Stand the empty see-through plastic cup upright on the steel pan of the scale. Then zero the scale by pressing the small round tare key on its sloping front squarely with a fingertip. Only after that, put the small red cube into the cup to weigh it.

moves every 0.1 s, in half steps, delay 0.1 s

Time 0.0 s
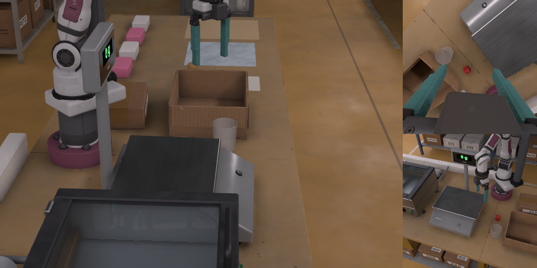C527 R506641631500600500425500434080

hold
R503514508
R510536523
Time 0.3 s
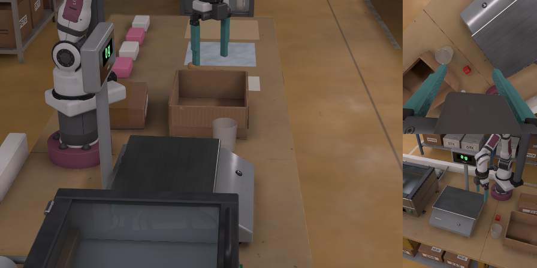C527 R506641631500600500425500434080

R516560538
R521578552
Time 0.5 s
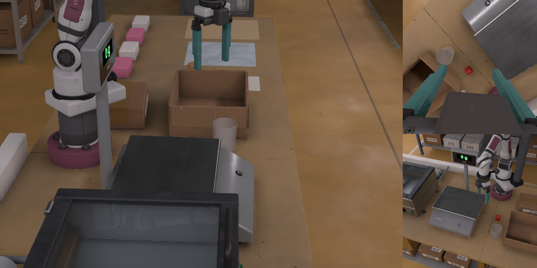C527 R507646634500600500425500434080

R523588558
R524592559
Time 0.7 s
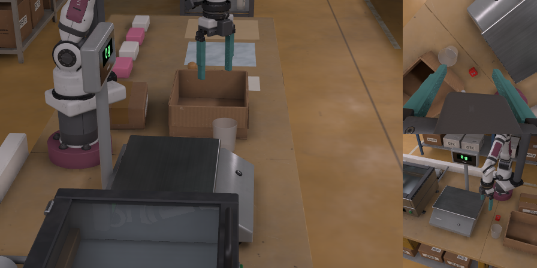C527 R510655640500600500425500434080

R524594559
R523594558
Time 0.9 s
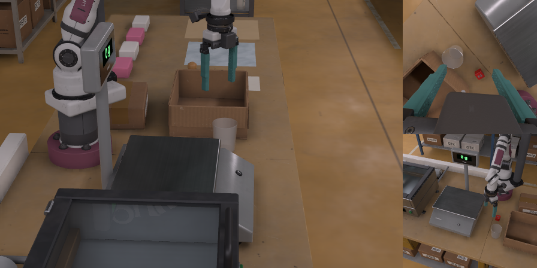C527 R512665646499600500425499434080

R520590550
R517586542
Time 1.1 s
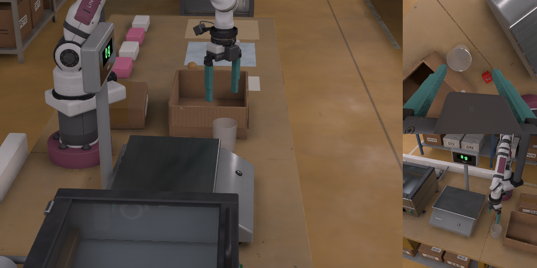C527 R515676652499600499425499434080

R513574530
R507558520
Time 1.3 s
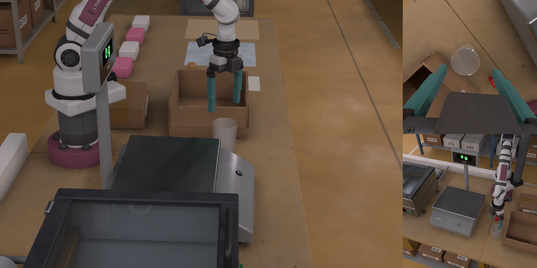C527 R516685656499600500425499434080

R504536509
hold
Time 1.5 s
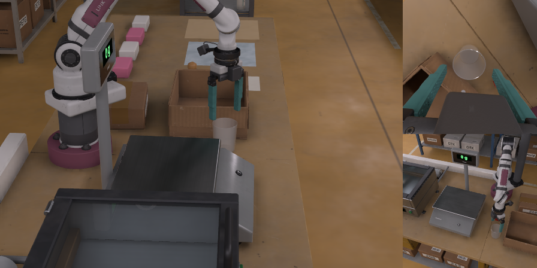C527 R517690658500600500425500434080

hold
R500502500
